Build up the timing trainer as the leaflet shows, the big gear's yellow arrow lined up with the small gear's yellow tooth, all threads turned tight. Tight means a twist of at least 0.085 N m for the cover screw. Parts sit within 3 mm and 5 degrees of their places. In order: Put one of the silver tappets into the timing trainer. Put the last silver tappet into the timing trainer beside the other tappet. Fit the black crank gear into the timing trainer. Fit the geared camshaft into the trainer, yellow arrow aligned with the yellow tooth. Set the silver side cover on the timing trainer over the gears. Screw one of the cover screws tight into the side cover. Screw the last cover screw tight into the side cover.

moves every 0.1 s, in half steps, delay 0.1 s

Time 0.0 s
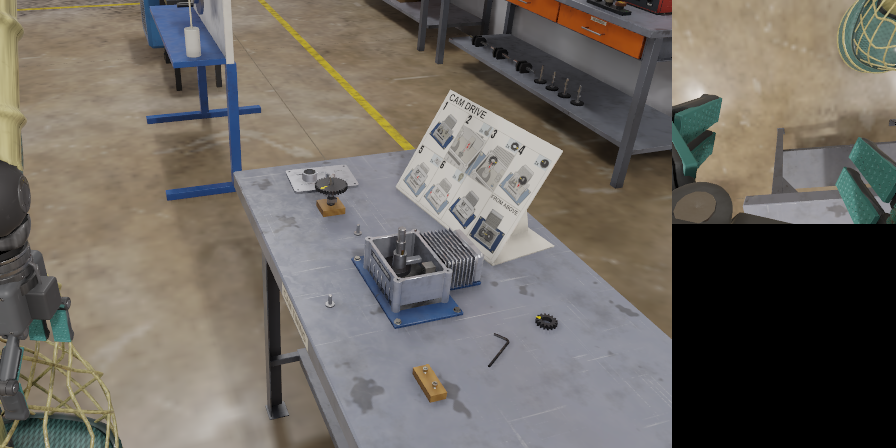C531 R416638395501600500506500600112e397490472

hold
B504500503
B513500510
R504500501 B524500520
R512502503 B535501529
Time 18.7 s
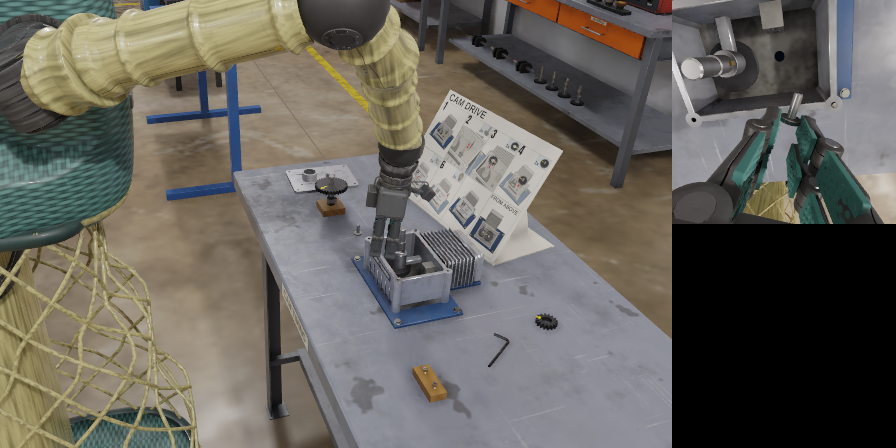C531 R529688543491600501490500401018e502548461

R550512514501450490500e511518513
R534512512503464490500e508516508
R521512508502476494500
R510508503501488496500
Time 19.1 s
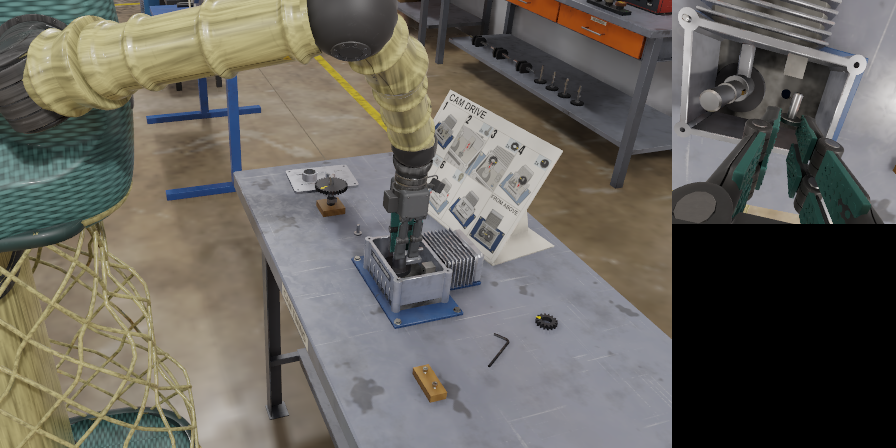C531 R540691546499600500529500404018e505552464

hold
hold
hold
R499516502
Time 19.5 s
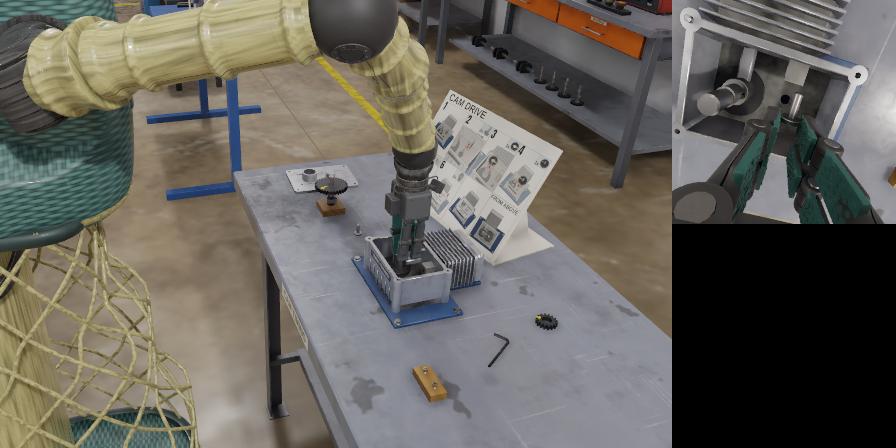C531 R541692547500600500532500405018e505553465

R497534503499500502500
R496554505
R497562503e516540519
R498556501e513538514
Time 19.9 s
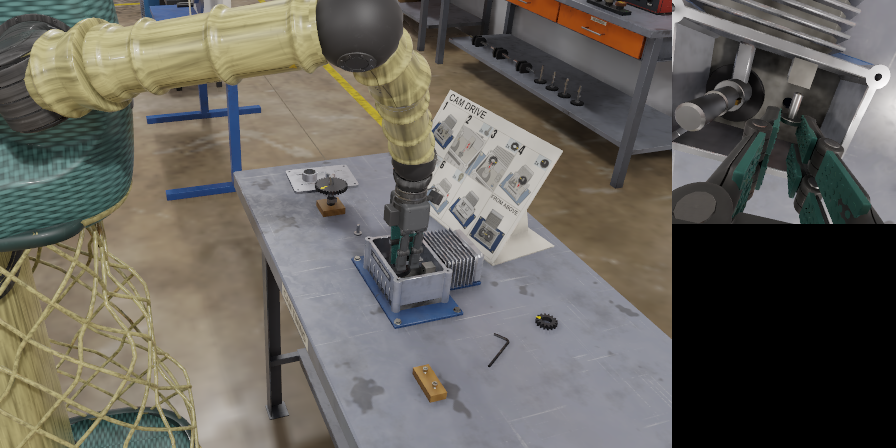C531 R541701547499600500532500405018e507557468

R498540501
R499526502
R499520502
R500514500
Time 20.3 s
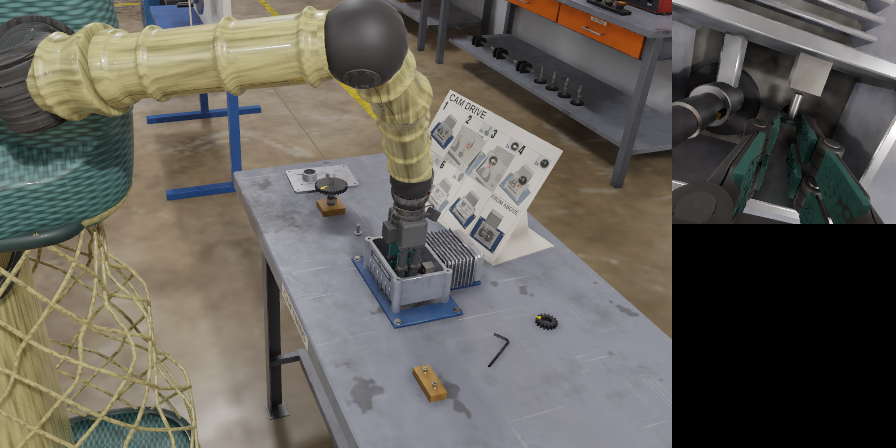C531 R540709547499600500532500405018e510564471

R500508500
R502504501
R504502501
R505500504
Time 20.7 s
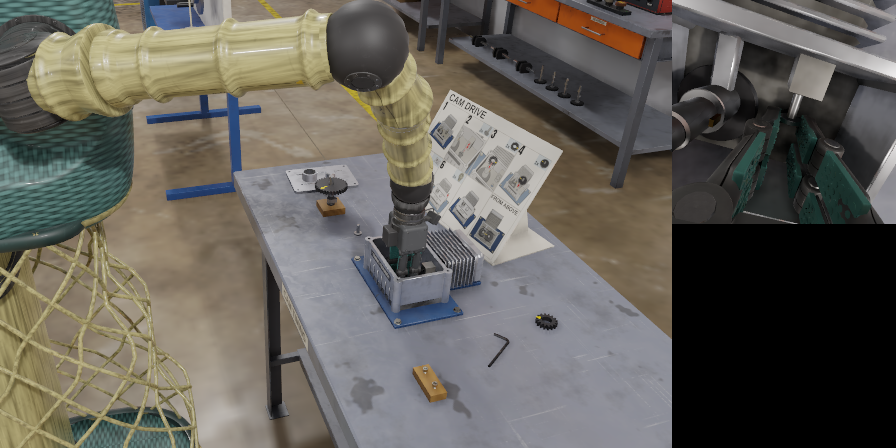C531 R541711547500600500532500405018e510565472

R507498504
R509498505
R511500505
R513500506
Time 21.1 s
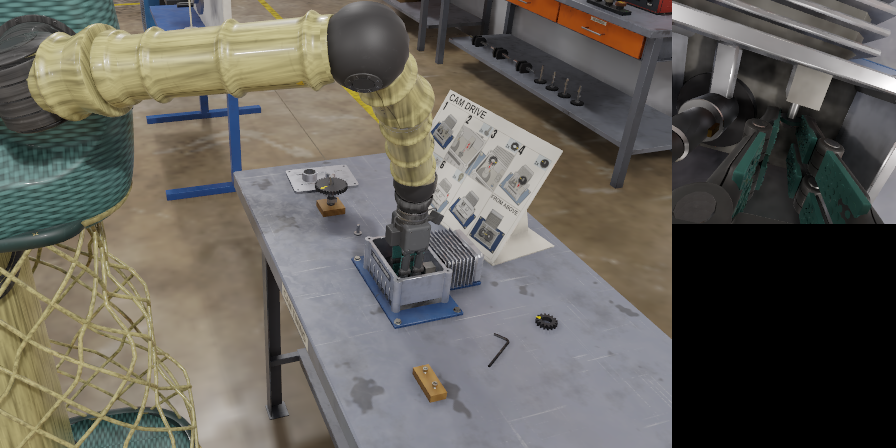C531 R543711548499600500532500405018e511565472

R512500503
R510498503
R507498504
hold
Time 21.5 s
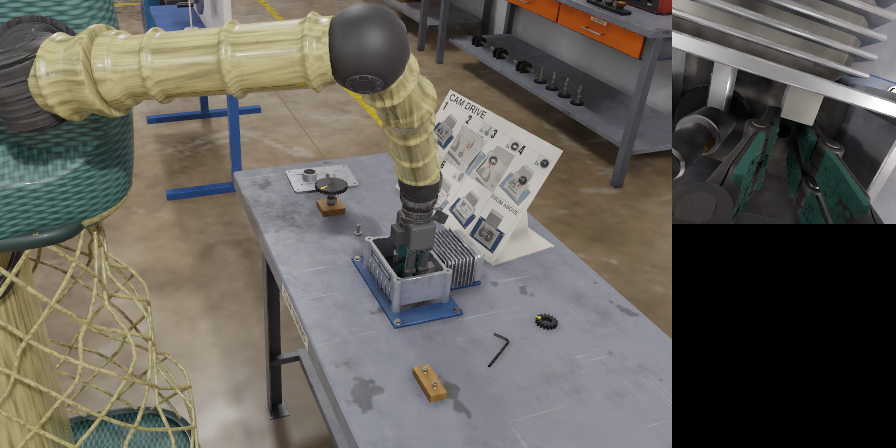C531 R545711549499600500532500405018e511566473

hold
hold
R500498500500500500510
R500500500500500500509
R500500500
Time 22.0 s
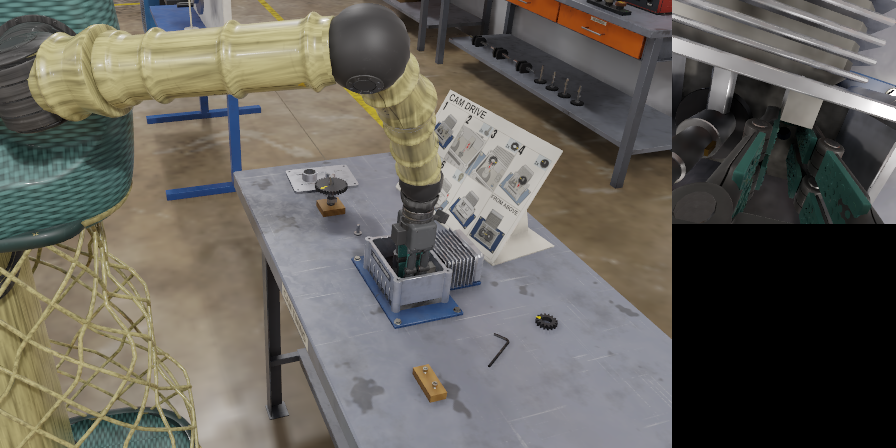C531 R546711549499600500532500405019e511566473

hold
hold
hold
R500480500e496492486
R500456500
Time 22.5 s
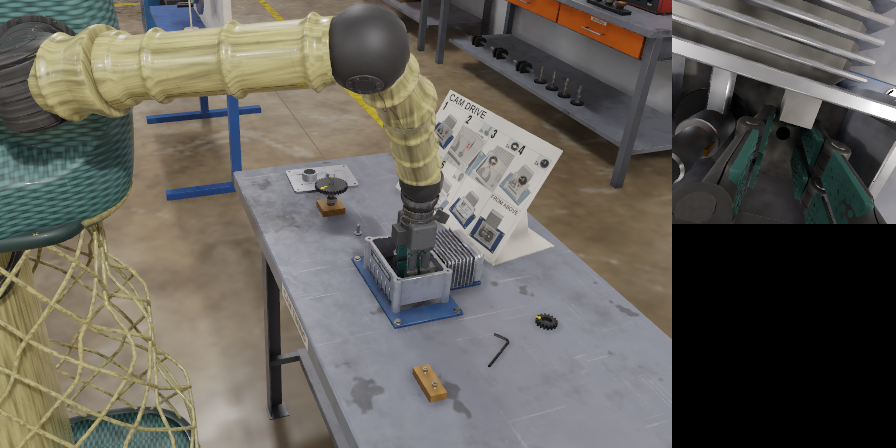C531 R546711549499600500532500405027e511566473

R500426500
R497404503e480442476
R492396514501502496500e477436479
R484406529503504490507e477434494
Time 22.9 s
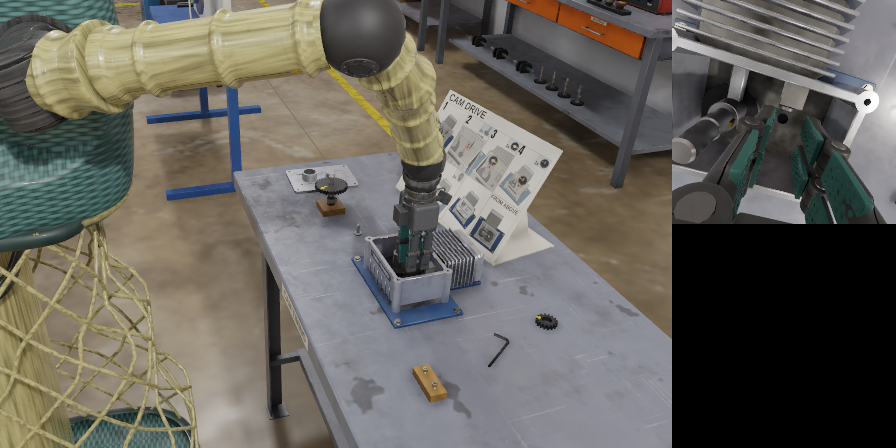C531 R546696549500600500532500405027e508557468

R472426555505510483500e481430522
R460446578507514475500e488426559
R452472590508514471500e494434590
R450490592507516469500e503468586
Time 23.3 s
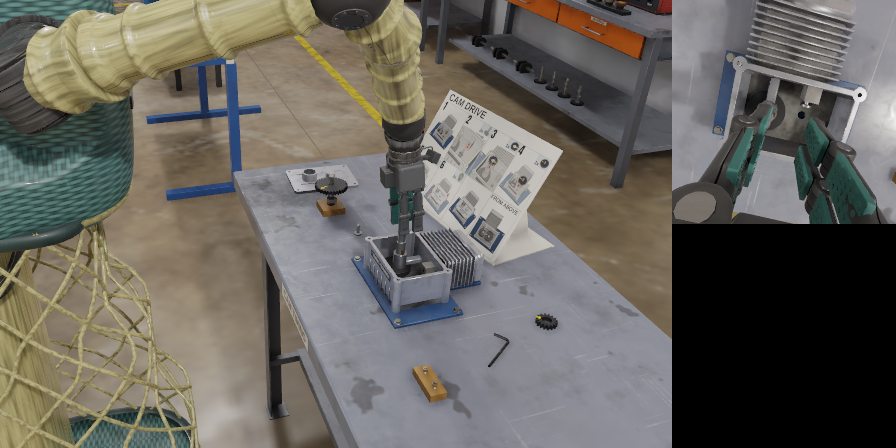C531 R540680559513599503526500403034e504542473

R451506588507516467500e512502584
R452518590508516465500e519522597
R452530592506518464500e525540613
R448540598504518464500e524560631
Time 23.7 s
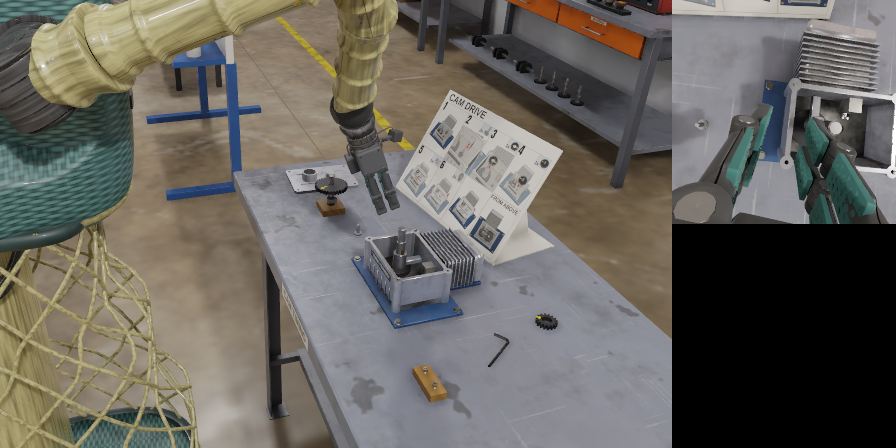C531 R530680579537593505514500401034e506540493

R447550600504518464500e518574646
R449560594501516465500e509588654
R455568579500514469500
R467570559501512475500
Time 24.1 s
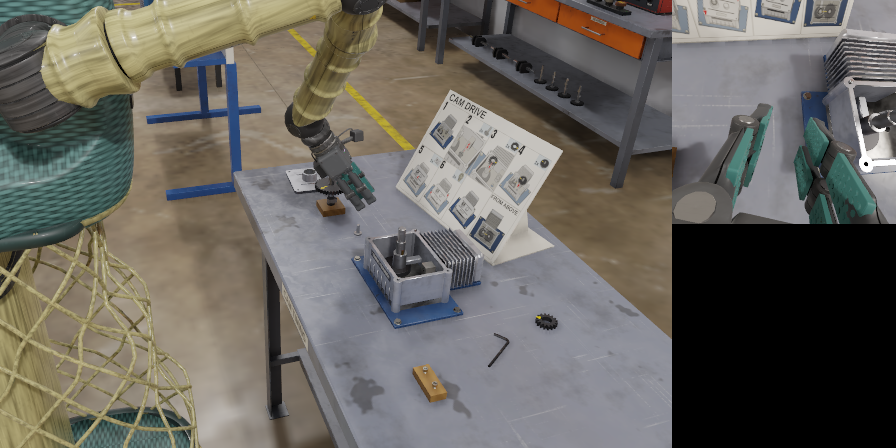C531 R519691599561580500501500400034e510555524

R477562537500508484500e492574583
R486546519500504492500e496554543
R496530505e499532518
R500514500501500498500e500514506
